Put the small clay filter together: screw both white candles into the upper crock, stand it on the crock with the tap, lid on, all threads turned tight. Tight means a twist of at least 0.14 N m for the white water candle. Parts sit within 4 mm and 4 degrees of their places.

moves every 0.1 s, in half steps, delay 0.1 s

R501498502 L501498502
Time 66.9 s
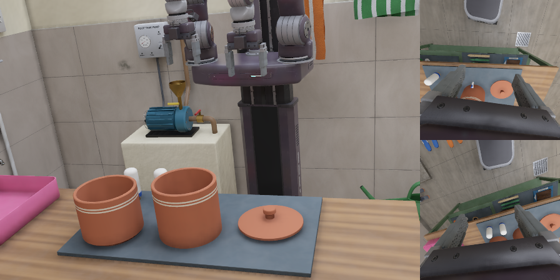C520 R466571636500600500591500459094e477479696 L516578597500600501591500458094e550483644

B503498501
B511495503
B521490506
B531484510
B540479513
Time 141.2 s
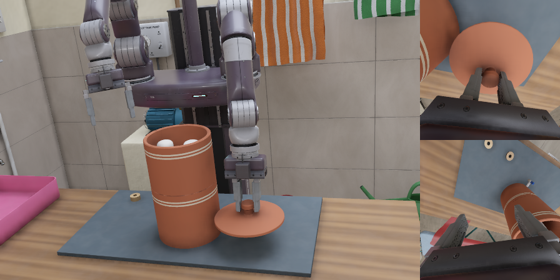C520 R422587542507598480595500532094e420490610 L504636496495598483597500476033e509526552

L500390500
L500390500
L498388501
L499388503
L499390503
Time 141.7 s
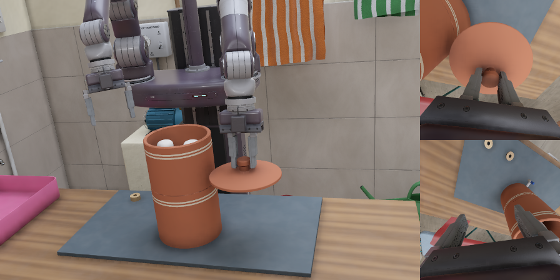C520 R422588542507598480595500532094e420490610 L504607496495599484597500476033e510508562

L498394501
L494404502
L474430515
L446458529
L424478543
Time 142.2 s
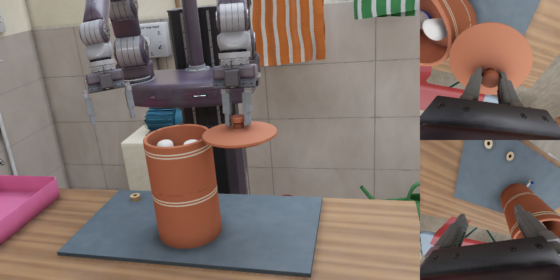C520 R422588542507598480595500532094e420490610 L502583498495599483597500476033e509497571

L411488549
L406492553
L406494553
L412498551
L419500547
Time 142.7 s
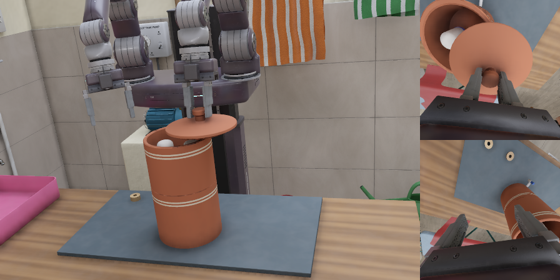C520 R422588542507598480595500532094e420490610 L479580510496598483597500476033e500493580

L438504534
L463508521
L485506511
hold
hold
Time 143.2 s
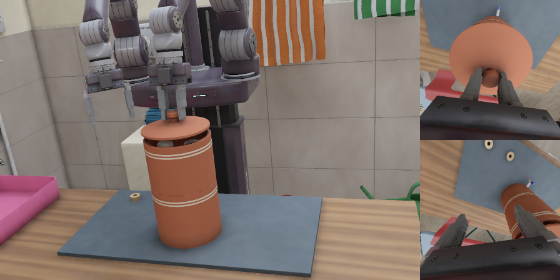C520 R422588542507598480595500532094e420490610 L465583518496599483597500476033e494493582

L501494502
hold
L501502504
L503508503
L503510503
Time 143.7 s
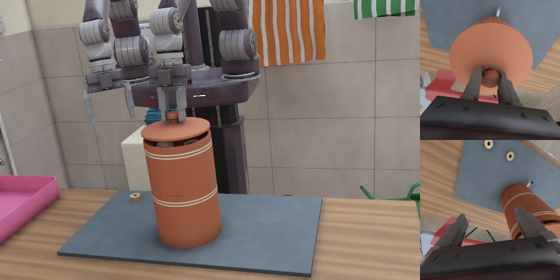C520 R422588542507598480595500532094e420490610 L465584518496599483597500476033e494493582

L501510502
L499510503
L499508503
L501504504
hold
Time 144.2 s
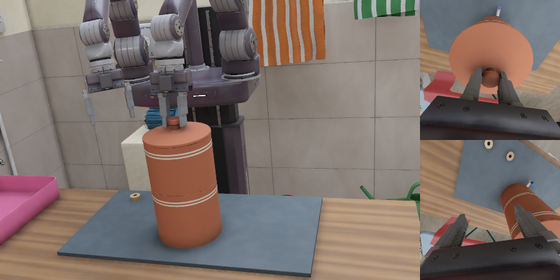C520 R422587542507598480595500532094e420490610 L465587518496598483597500476033e494494581

hold
L501504504500500500540
L501502504500500500540
L501500504500500500540
L501494502500500500528
L501490502
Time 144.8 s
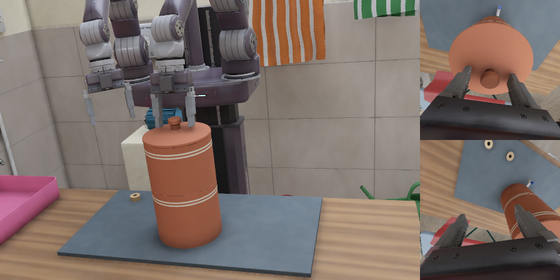C520 R422588542507598480595500532094e420490610 L465588518496598483597500476075e494494581

L501484504
L503470508
L505458515
L517456538
L528460562
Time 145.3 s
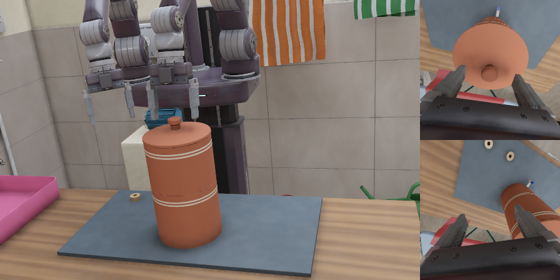C520 R422588542507598480595500532094e420490610 L466580520495598483597500476094e497489587

L534468575
L535478577
L526486559
L517492538
L506496519
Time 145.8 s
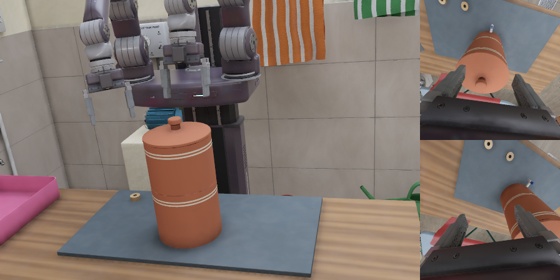C520 R422587542507598480595500532094e420490610 L473574536495598482597500476094e503483601

hold
hold
hold
L501498504
hold
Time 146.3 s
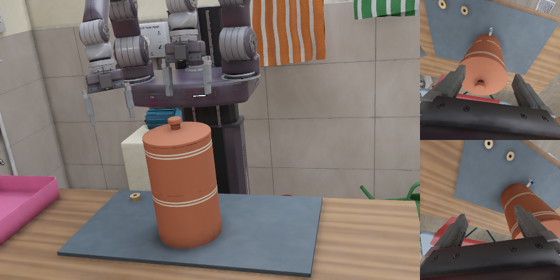C520 R422588542507598480595500532094e420490610 L474574538496598483597500476094e504483603

L503498503
hold
hold
hold
hold
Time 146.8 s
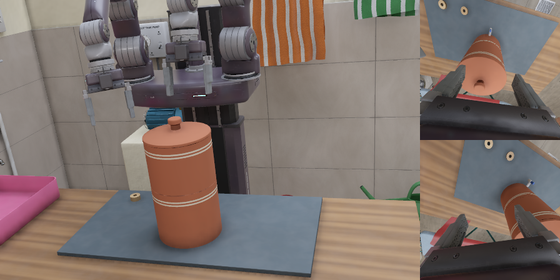C520 R422588542507598480595500532094e420490610 L475574538496598483597500476094e504483603

hold
hold
hold
hold
hold
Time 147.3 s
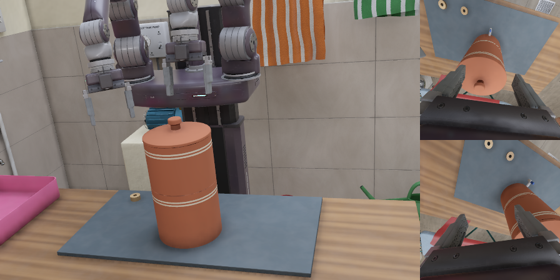C520 R422588542507598480595500532094e420490610 L475574538496598483597500476094e504483603

done
